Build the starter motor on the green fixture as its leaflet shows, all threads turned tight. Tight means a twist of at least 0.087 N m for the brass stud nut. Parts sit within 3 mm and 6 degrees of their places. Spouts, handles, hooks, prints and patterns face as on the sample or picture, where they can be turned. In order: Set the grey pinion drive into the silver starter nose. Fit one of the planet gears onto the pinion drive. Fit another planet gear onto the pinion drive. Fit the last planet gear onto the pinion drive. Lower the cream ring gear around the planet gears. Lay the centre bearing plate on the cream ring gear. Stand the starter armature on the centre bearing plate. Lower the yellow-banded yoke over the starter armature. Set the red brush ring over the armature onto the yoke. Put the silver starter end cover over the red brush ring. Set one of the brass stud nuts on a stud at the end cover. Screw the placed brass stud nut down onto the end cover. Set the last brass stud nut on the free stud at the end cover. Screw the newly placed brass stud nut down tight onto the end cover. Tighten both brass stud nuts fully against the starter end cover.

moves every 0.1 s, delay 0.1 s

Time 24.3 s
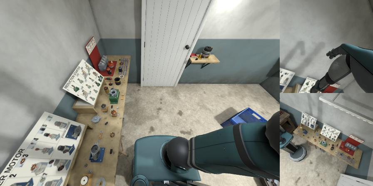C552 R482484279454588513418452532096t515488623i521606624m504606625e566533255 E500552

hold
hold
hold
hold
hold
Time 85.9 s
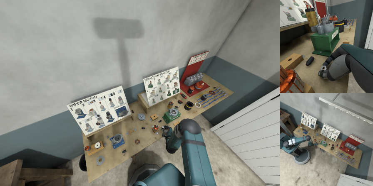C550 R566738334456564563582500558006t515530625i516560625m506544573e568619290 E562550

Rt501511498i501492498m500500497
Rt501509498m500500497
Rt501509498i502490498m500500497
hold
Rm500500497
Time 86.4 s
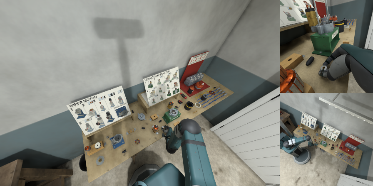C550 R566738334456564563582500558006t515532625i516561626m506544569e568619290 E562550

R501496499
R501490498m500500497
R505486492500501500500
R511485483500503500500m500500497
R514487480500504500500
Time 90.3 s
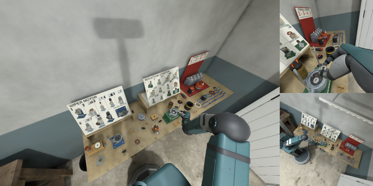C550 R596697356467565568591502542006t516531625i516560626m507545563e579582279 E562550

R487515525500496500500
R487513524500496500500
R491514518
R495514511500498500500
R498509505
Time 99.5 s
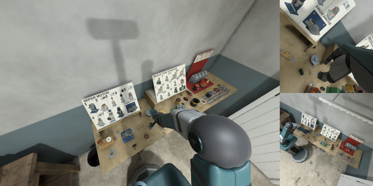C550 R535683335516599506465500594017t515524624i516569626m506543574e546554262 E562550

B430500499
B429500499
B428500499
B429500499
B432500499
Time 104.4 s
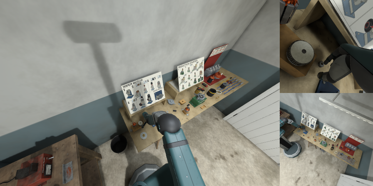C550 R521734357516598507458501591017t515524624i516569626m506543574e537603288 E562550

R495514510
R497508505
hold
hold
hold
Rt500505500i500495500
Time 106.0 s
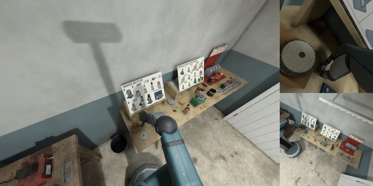C550 R520738360516599507458500591006t515531624i516560625m507544571e536609289 E562550

Rm500500497
Rm500500497
R501497498
R503493495m500500497
R505489489
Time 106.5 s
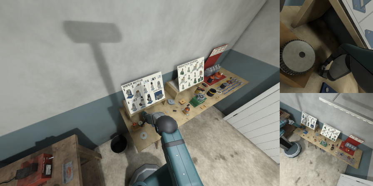C550 R520736359516598507458500591006t515531624i515560626m507544567e536607289 E562550

R508488482500501500500
R509488481m500500497
R507490484
R505494489
Rm500501499
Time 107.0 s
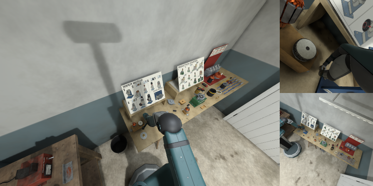C550 R524731351516598507459500591006t515531624i515561626m507544563e538598287 E562550

hold
hold
R502492497
R503483494500501500500
R505472489
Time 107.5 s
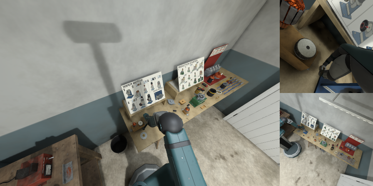C550 R524728350516598507459500591007t515531624i515561626m507545563e538595286 E562550

R506464485499501500500
R507457483499501500500
R508455482
R509453482500501500500
R510453482499501500500
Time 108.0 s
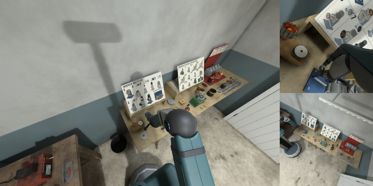C550 R528707342516599507461500592007t515531624i515561626m507545563e541574278 E562550

R515454486499503500500
R522456491499504500500
R533463502499507500500
R542471512499509500500
R548478518500510500500
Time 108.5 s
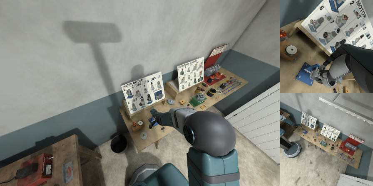C550 R541686340516599504470501595007t515531624i515561626m507545563e549558267 E562550

R550479521500510500500
R550480520500510500500
R550480520500509500500
R551480521500509499500
R550480520500509499500
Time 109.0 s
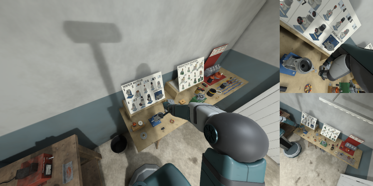C550 R566676350517599501487501599007t515531624i515561626m507545563e559556265 E562550

R546482518500508500500
R541484516500507500500
R532487512500505499500
R522491508501503499500
R512496504
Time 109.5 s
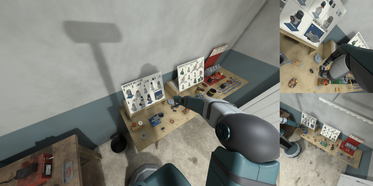C550 R584668358517599499498501600007t515531624i515561626m507545563e566557265 E562550

R505499501500501500500
hold
hold
hold
B505500500
B513500500
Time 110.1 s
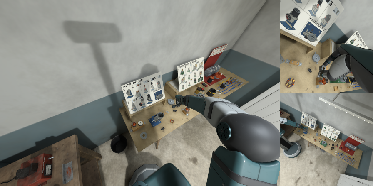C550 R585668358517599499499501600007t515531624i515561626m507545563e567557265 E562550

R501500500 B522500500
B531500500
B540500500
B547500500
B554500500
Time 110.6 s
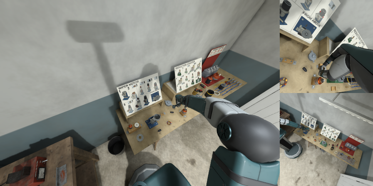C550 R586668358517599499499501600007t515531624i515561626m507545563e569557266 E562550

B560500500
B566500501
B569500501
B572500501
B573500500
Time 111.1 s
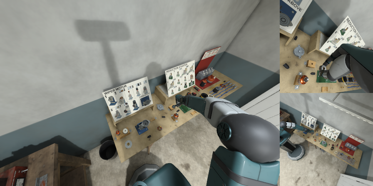C550 R585668358517599499499501600007t515531624i515561626m507545563e570557267 E562550

B573500500
B572500500
B570500501
B565500501
B561500500
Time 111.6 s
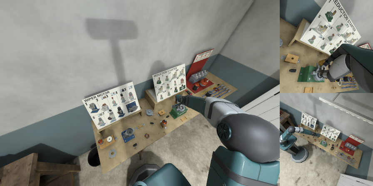C550 R585668358517599499499501600007t515531624i515561626m507545563e569557266 E562550

B556500500
B549500500
B541500500
B533500500
B524500500
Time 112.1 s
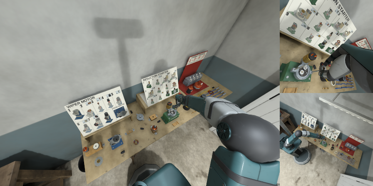C550 R585668358517599499499501600007t515531624i515561626m507545563e567557265 E562550

B515500500
hold
hold
hold
hold
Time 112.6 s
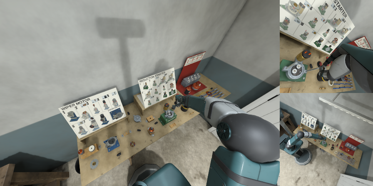C550 R585668358517599499499501600007t515531624i515561626m507545563e567557265 E562550

hold
R500507503
R498516505500499500500
R498525507
R498531506501499500500
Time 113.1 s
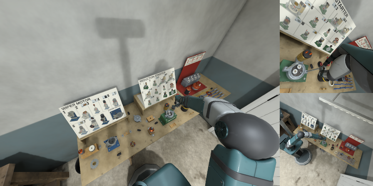C550 R585672360517599499498501600007t515531624i515561626m507545563e567561269 E562550

R499530504
R499525501
R500522500
R500521500
R500521500
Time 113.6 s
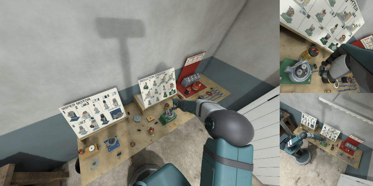C550 R585686361517599500498501600007t515531624i515561626m507545563e568569275 E562550

R500521500
R500521500t502509497i501493498
R500521499
R500520499
R500521500
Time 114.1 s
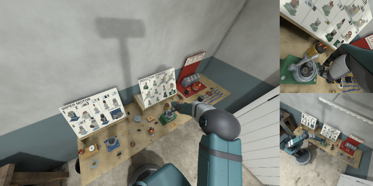C550 R585697361517599500498501600006t516532624i515561626m507545563e569576279 E562550

R500519500
R500516500
R500510499
hold
hold
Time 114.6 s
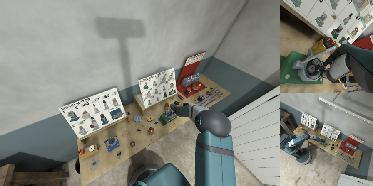C550 R585705361517599500498500600006t516532624i515561626m507545563e569581281 E562550

hold
R500500499501500500500
R499501497502499499500
R499503497t500507498i501492498
R499505498
R500506499501500500500
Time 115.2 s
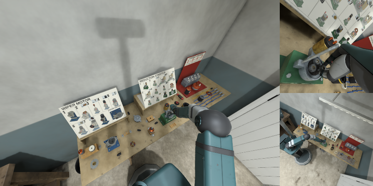C550 R584706360518598502497499600006t516532624i515561626m507545563e569582282 E562550

R500506499
R500506499
R500506500
hold
hold
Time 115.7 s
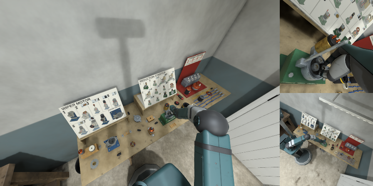C550 R584709360518598503497498600006t515532624i515561626m507545563e569584283 E562550

hold
hold
hold
Rt500504499i501496499
Rt500501500i500500501
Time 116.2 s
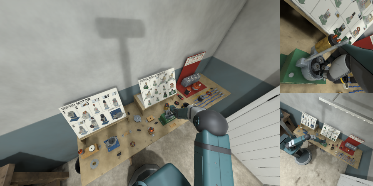C550 R584709360518598503497498600006t515532624i515561626m507545563e569584283 E562550

Rt500498500i500502500
Rt500496500i499504499
hold
Ri499504500m500500501
Rt500500501i500502500m500500502
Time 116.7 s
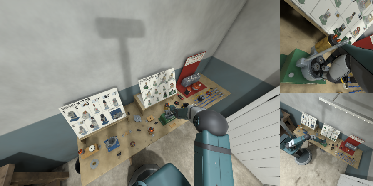C550 R584709360518598503497498600012t515528624i515566626m507545563e569584283 E562550

Rt500500501m500499507
Ri500499500m500499504
Ri500499500m499499507
R500496500m499500505
R500488500m500500505
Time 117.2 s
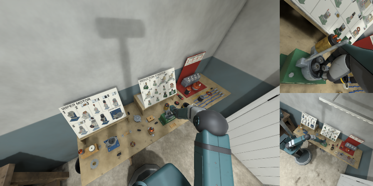C550 R584709360518598503497498600012t515528625i515567626m506543570e569584282 E562550

R500477500m500500502
R500467500m500500502
R500461500
R500459500
R500458501
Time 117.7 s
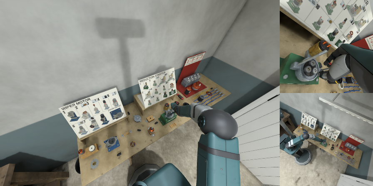C550 R584694360518598503497498600012t515528625i515567626m506543574e568572276 E562550

R500459501
R500464501
R500472500
R500482500
hold
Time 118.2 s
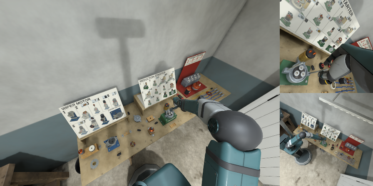C550 R584676361518598503497498600012t515528625i515567626m506543574e567562269 E562550

hold
hold
hold
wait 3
R506503502500502501500t500490500i500510500
R515506504500505502500t500478500i500522500
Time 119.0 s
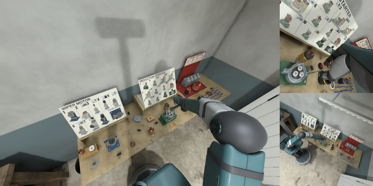C550 R585676361518598503498498600015t515526625i515568626m506543574e567562270 E562550

R526510506500508503500t500475499i500525499
R535513509500510504500t500482499i500517499
R542516511500513505500
R547518512500514506500
R550519513501515506500
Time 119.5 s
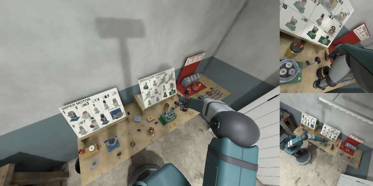C550 R602683366510599499518499598053t515501624i515593625m506543574e576572275 E562550

R550519512501515506500
R546517510501514505500
R540515509502511504500
R530511507502509503500
R521508504501506502500
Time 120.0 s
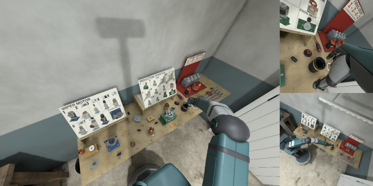C550 R623692372501600499539500592053t515500624i515593625m506543574e586587279 E562550

R511504502501503501500
hold
hold
R501499499
hold
hold
